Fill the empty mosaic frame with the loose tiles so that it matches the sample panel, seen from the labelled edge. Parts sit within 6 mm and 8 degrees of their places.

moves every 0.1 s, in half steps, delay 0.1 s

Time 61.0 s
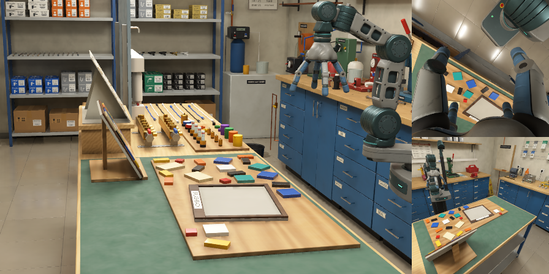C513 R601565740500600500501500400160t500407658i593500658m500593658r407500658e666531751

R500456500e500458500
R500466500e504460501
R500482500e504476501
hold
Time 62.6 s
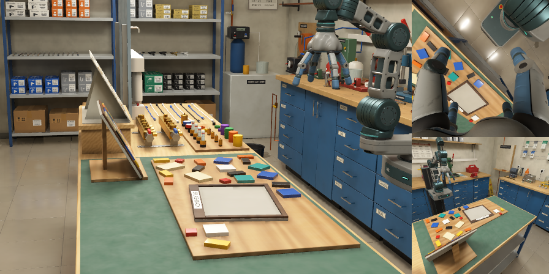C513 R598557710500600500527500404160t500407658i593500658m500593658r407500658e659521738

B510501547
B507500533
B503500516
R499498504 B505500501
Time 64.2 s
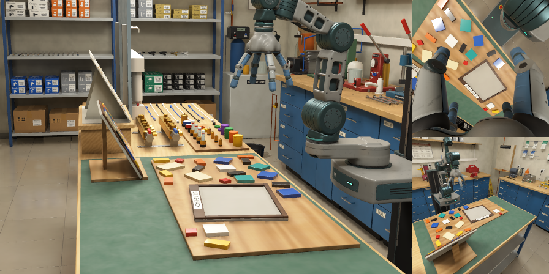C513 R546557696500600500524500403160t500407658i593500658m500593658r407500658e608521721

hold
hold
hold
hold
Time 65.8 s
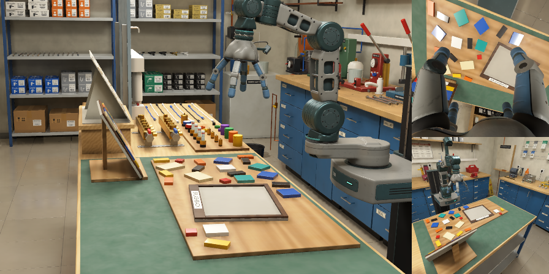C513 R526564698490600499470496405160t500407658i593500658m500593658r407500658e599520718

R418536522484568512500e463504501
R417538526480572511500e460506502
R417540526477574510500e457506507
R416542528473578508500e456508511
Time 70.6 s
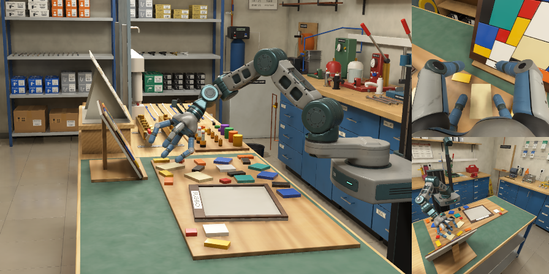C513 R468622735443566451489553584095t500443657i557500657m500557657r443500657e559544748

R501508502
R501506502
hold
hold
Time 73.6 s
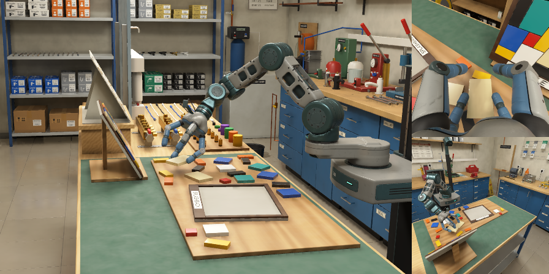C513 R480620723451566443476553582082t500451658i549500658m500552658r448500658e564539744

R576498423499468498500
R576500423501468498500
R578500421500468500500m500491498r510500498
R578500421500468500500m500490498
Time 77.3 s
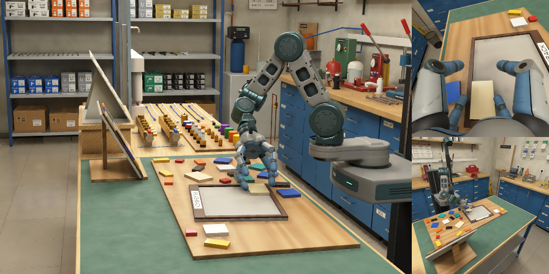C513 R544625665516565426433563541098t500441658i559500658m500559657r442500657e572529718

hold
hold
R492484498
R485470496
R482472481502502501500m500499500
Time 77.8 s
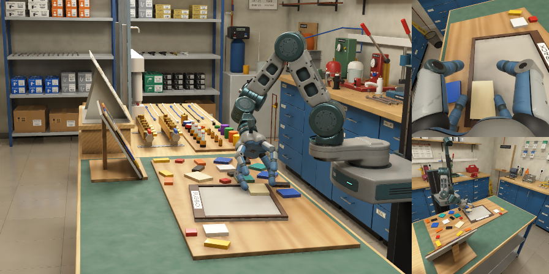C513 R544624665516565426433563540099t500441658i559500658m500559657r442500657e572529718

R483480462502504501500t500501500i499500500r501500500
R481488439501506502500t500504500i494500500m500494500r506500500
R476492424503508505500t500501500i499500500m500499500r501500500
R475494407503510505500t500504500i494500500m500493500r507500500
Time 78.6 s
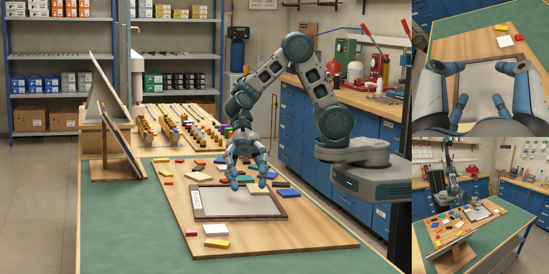C513 R533619636507569428436559550093t500444658i555500658m500556658r445500657e574529700

R468500393504514507500
R468500393502512507500
R468500393503512505500
R466500394505514505500
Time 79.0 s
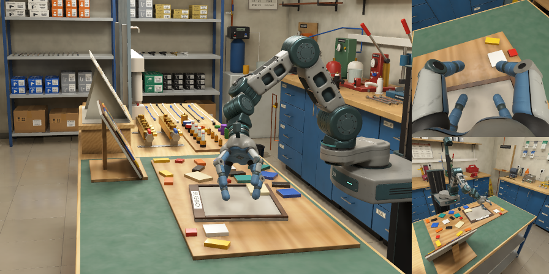C513 R526619613499571430439555557095t500443658i556500658m500557658r443500657e574532685

R467500394505514505500
R468502393505512505500
R466506392505512505500
R466508392505514505500
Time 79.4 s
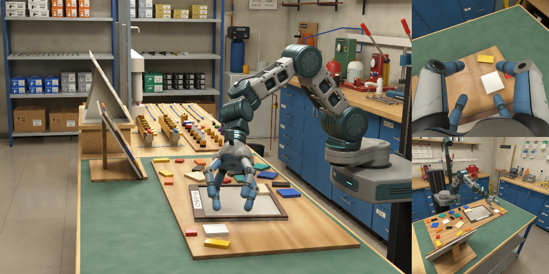C513 R519619590491574433443551564095t500443658i556500658m500557658r443500657e573538671

R469508397505514505500
R471510412503512505500
R476510432503508505500
R483510454501506504500
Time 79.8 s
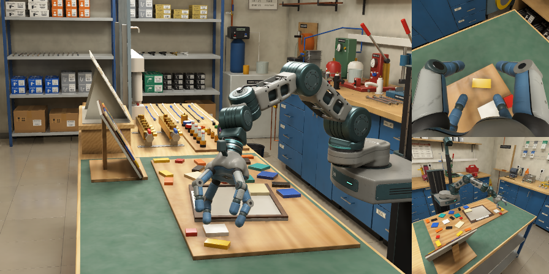C513 R512621569484576437448547571095t500443658i556500658m500557658r443500657e571550657

R491510471
R495510486499502502500
hold
R498502501
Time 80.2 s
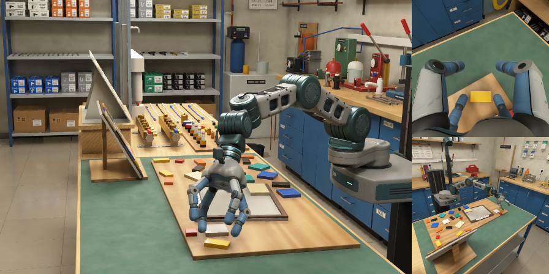C513 R509623562481577439449546573095t500443658i556500658m500557658r443500657e570557652

hold
hold
hold
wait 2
R502516501
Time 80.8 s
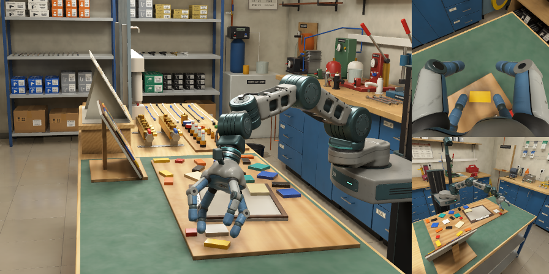C513 R509624562481577439449546573095t500443658i556500658m500557658r443500657e570557652

R501528502
R501530502500502500500
R499522502
R500514500
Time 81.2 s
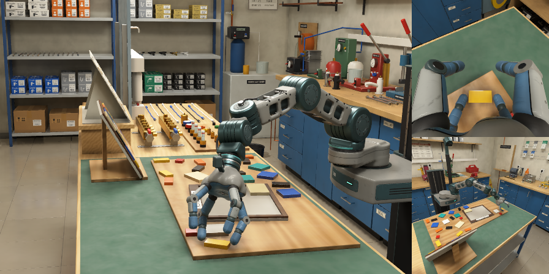C513 R509629562480577439449546573095t500443658i556500658m500557658r443500657e569558651

R500510500t500505500i495500500m500495500r505500500
R500510500m500495500
R500512500t500505500i495500500m500495500r505500500
Rt500505500i495500500m500500501r499500500
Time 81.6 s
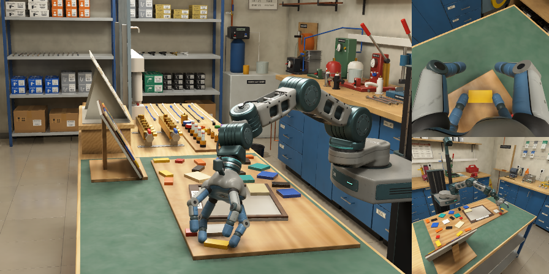C513 R509630562480577439449545573087t500447658i553500658m500553657r447500657e569559651

Rt500502500i497500500m500497500r503500500
Rt500507498i488500498m500487498r513500498
Rt500514496i478500494m500476494r524500495
R501506498t500517496i474500493m500471493r529500493
R501490498t500509498i485500496m500476495r524500495
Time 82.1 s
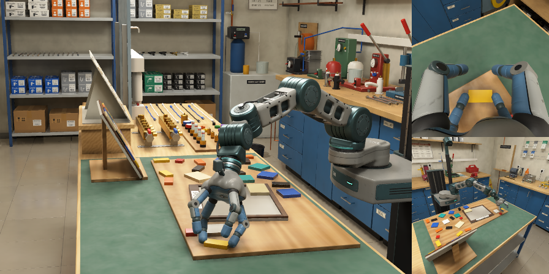C513 R509631562480577439449545573076t500455656i542500656m500551657r449500657e569559651

R502474501t500490503i515500504m500497501r503500501
R509460515500496500500r503500501
R519458532500492500500m500496501r504500501
R531466549500488500500m500494500r506500500
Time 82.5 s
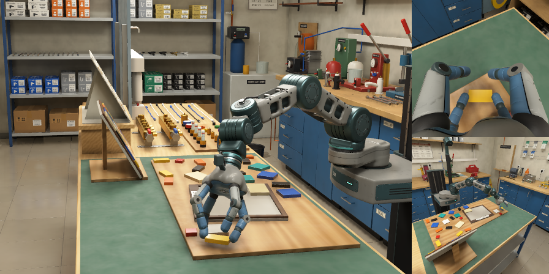C513 R510626563481577439449545573077t500455657i540500656m500552658r448500658e570556652

R544476563500484500500t500498500i505500500m500495499r505500499e525438540
R550484577500482500500i503500500m500494499r506500499
R555490582501482498500
R556496587501480498500m500494499
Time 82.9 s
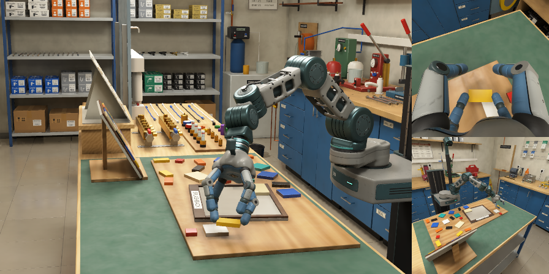C513 R519620576487576437441545567082t500451657i549500657m500552658r448500658e575542661

R555500589501478498500m500493498r507500498
R558502587502478499500
R556506587502480499500m500493498
R550508577501482498500m500492499r508500499
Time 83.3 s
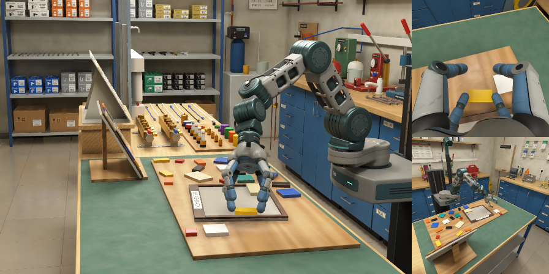C513 R531620595496576435432545558082t500451657i549500657m500552658r448500658e580533673

R543508567501484498500t500498500i502500500m500494499r506500499
R532510552502486499500
R523510537502490499500
R515510522501494498500r507500499
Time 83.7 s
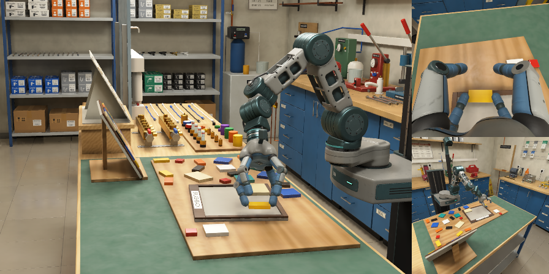C513 R541622609503576435426545550083t500449657i550500657m500552657r448500657e583528681

R509510513501496498500m500493499
R504508507
R501506502
hold
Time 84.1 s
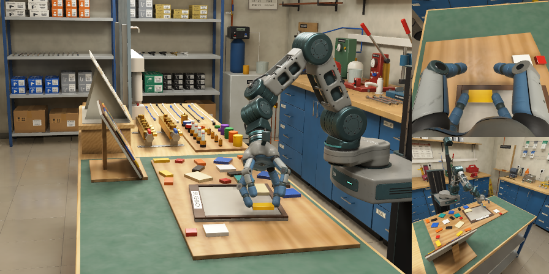C513 R544624612506576436425546547083t500449657i551500657m500552657r448500657e583528682

hold
hold
R499502502
R499506504
R499512504
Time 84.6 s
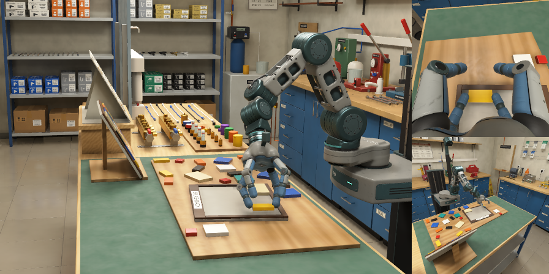C513 R544624613506576436425546547083t500449657i551500657m500552657r448500657e582528682

R499518502
R499516498r508500499
R500512494t500494500i507500500m500499500r501500500
R501504496t500491500i510500500m500504500r497500500
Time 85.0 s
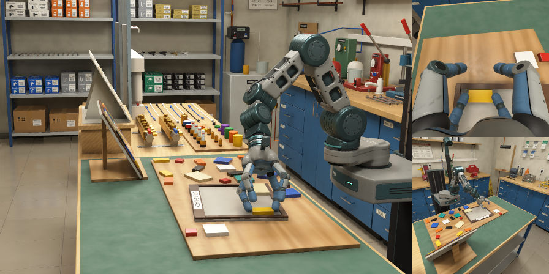C513 R543628613506576436425546547083t500449657i551500657m500552657r448500657e580529682

R501496498501502498500m500505500r495500500
R497490497502502484500i505500500m500506500r494500500
R497488495503500472500t500500501i500500501m500503500r496500500
R515494500502500478500t500501500i499500500m500502500
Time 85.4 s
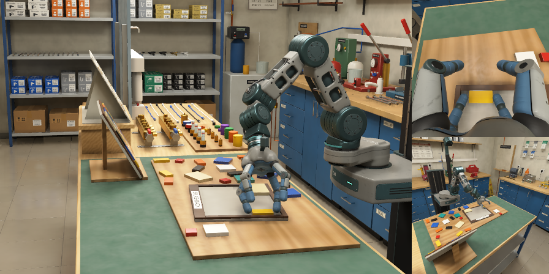C513 R543627612509577436427549548096t500440657i560500657m500556657r444500657e579530681

R536498503m500501500r499500500
R536498503
R518500503
hold
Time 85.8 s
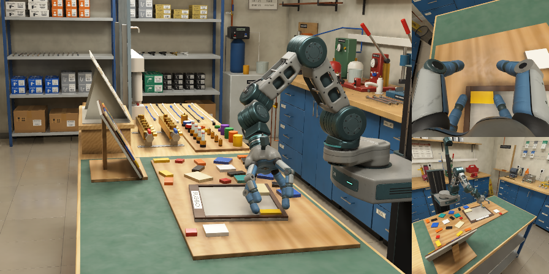C513 R549626612516576437432555549098t500442657i559500657m500558657r442500657e579530681

hold
hold
R502500501
hold
hold
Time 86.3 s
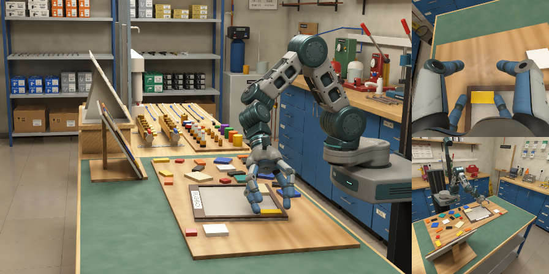C513 R549626612516576437432555548098t500442657i559500657m500559657r442500657e579530681

R492486500m500499500
R483470502
R485470517500500500500
R493480535502498501500t500501500i499500500m500499500r501500500
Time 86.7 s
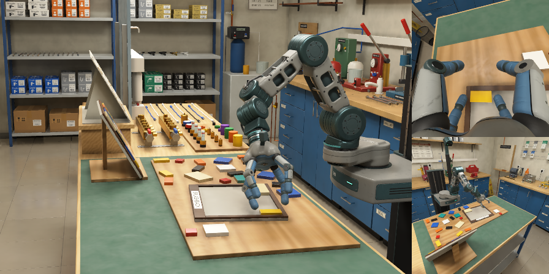C513 R547622613516576437432555548098t500442657i559500657m500559657r442500657e579530682

R497488559502498501500t500504500i494500500m500494500r506500500
R498492578503498503500t500501500i499500500m500499500r501500500
R498494595503496503500i499500500
R497496600505496503500t500499500m500501500
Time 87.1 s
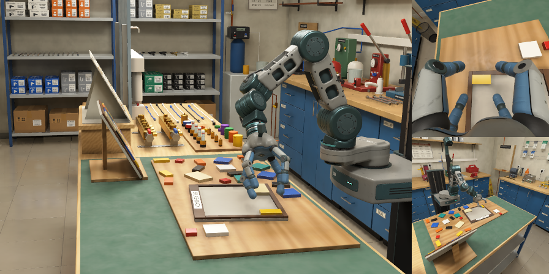C513 R547620627516577438430553548093t500444657i556500657m500556657r445500657e582527689

R496500604i501500500
R498502605506498502500
R498502605506496502500
R498502605505496503500
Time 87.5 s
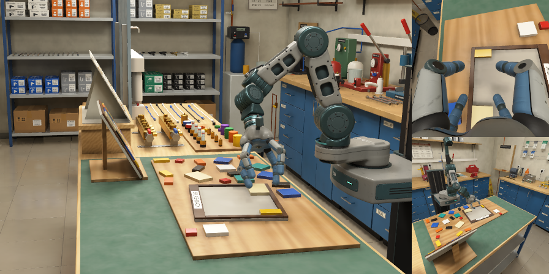C513 R546620649515579441428550549094t500443657i557500657m500557657r444500657e585524700

R495502606505496503500
R497500607506496502500
R497502607506496502500
R496502604506496502500
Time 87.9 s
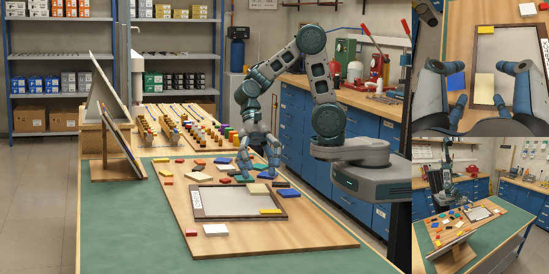C513 R546620672515582444426546548094t500443657i557500657m500557657r444500657e587522710

R496502604506496502500
R495502606505498503500e503502536
R497500607505498503500
R498500605505496503500
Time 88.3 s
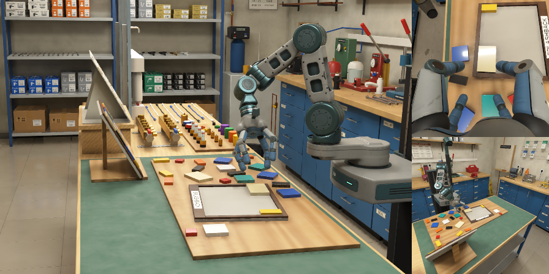C513 R545620695513584447424543548094t500443657i557500657m500557657r444500657e587522719

R495502606506496502500
R495502606506498502500
R498502605505498503500
R498502605505498503500
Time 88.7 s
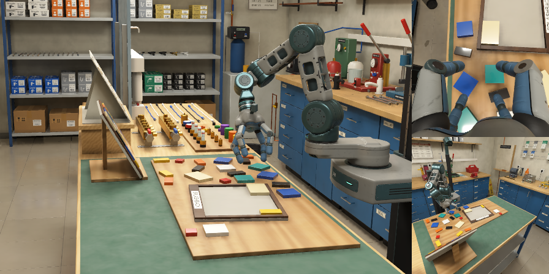C513 R544620718513586450422540548094t500443657i557500657m500557657r444500657e587523729

R496502604505496503500
R496502602505496503500
R498502603505498503500
R498506605505498503500
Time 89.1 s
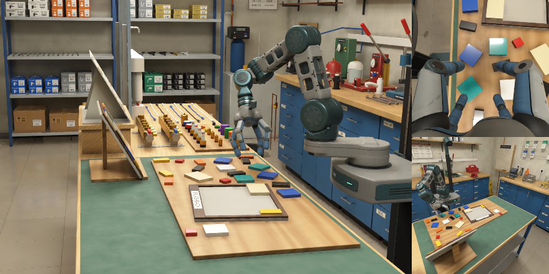C513 R544621740511587453419536547094t500443657i557500657m500557657r444500657e585524741

R496508604505498503500
R497510600506498502500
R498510586506498502500
R497510567503498503500
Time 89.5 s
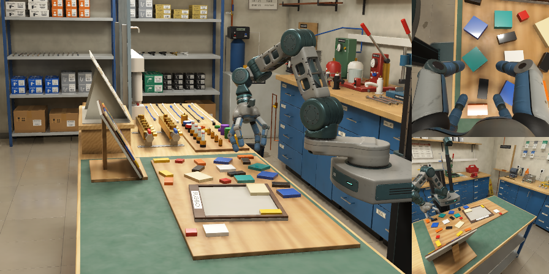C513 R543623763510589456418533547094t500443657i557500657m500557657r444500657e583528754

R497510545503500503500
R499510527
R499508510
R499506504
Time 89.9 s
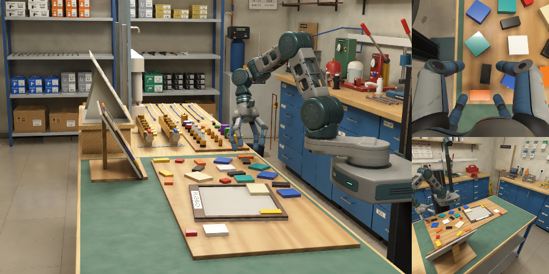C513 R543625771509590457417531547094t500443657i557500657m500557657r444500657e582530760

hold
hold
hold
R501514496
R501528496500498500500
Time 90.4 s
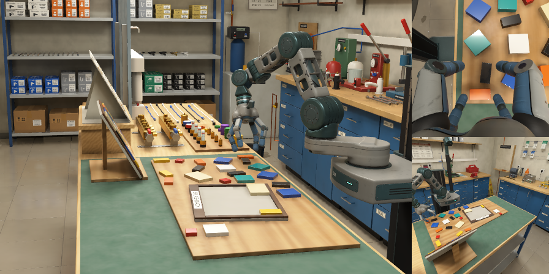C513 R543625772509590457417531547094t500443657i557500657m500557657r444500657e582530761

R501528496
R498522499
R500516500
R500510500t500505500i495500500m500495500r505500500
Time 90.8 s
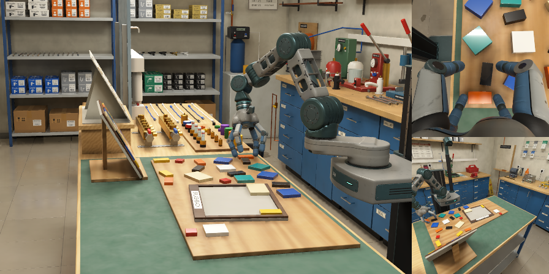C513 R543631771510590457417531546094t500443657i557500657m500557657r444500657e580531762

R500508500
Rt500505500i495500500m500495500r505500500
R499508498t500505500i495500500m500499500r500500501
Rt500501500i499500500m500499500r501500500
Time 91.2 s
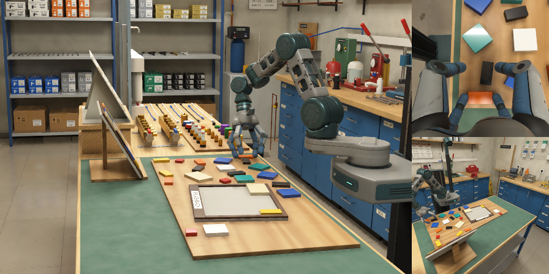C513 R543632771509590458417530547087t500448657i553500657m500553657r447500657e580532762

Rt500505499i491500499m500491499r510500499
Rt500511497i481500495m500479496r521500496
Rt500518495i471500491m500469492r531500492
Rt500513497i479500494m500472493r527500493
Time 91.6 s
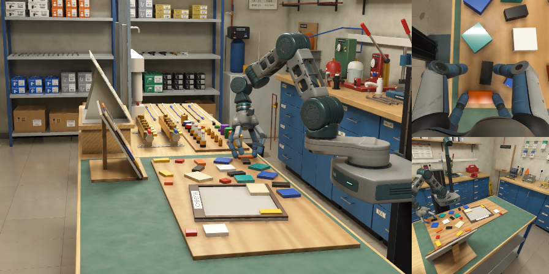C513 R543632772509591459417530547079t500454656i544500656m500551657r449500657e580532761

R503502497t500492503i513500504m500497501r503500501
R503498497m500497501
R503488497m500496501r504500501
R501476498m500494500
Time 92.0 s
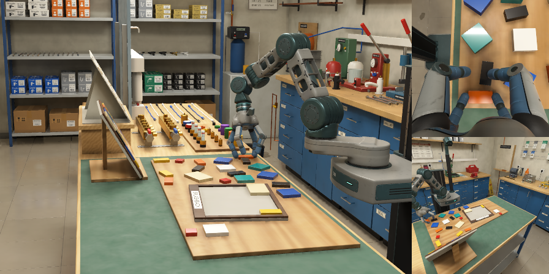C513 R543632771509590458417530547077t500456657i539500656m500552658r448500657e580531761

R499466487i503500500m500493500r507500500
R497462470m500492500
R495468447500502500500m500492499r508500499
R494476428t500498500i502500500m500493499r507500499
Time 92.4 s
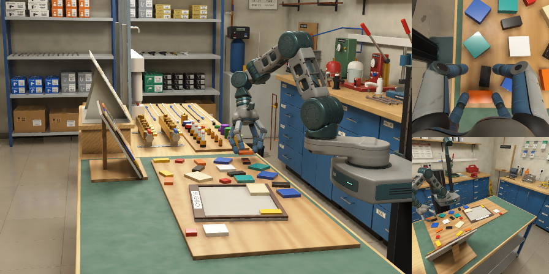C513 R543626768509590458417531547080t500452658i548500658m500552658r448500658e582529758

R492484413500502500500
R492490403m500493498r508500498
R492494397498502499500m500492498
R492498397498502499500r508500498
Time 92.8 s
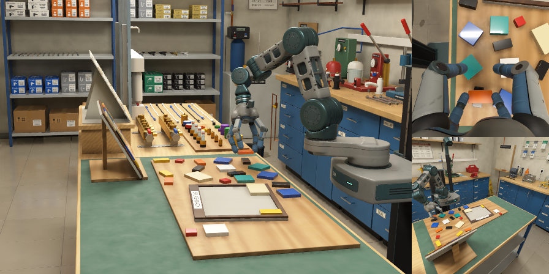C513 R541622750509590458418530548082t500450658i549500658m500551658r448500658e584525745

R489500398500502500500m500491498r508500498
R490500396500502500500r509500498
R492498397498502501500m500491498
R491498399498504501500t500498500i502500500m500492498r508500498
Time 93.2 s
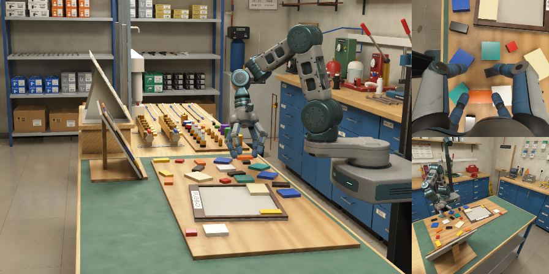C513 R539622727508590458419531550082t500450658i549500658m500551658r448500658e586523732

R491500399
R490500396500502500500t500499500
R490498396500502500500r508500499
R491498399
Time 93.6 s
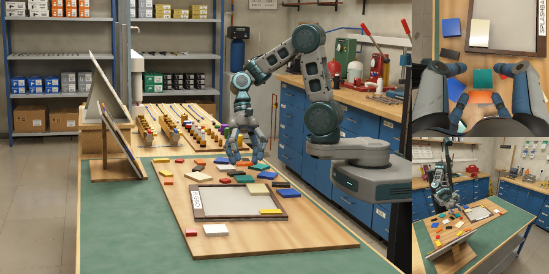C513 R537622705507590458420531551083t500449658i551500658m500551657r448500657e587522721

R491500399499502502500m500493499
R489500398
R490498396499502502500r509500499
R492500397498504499500
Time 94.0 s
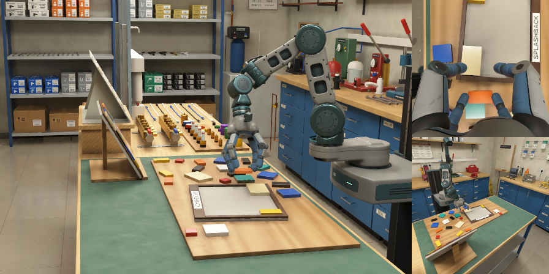C513 R535622683507590458420530552083t500449658i551500658m500551657r448500657e587523711

R491500399
R491500399499502502500
R492500397499502502500r509500500
R492498397m500492500
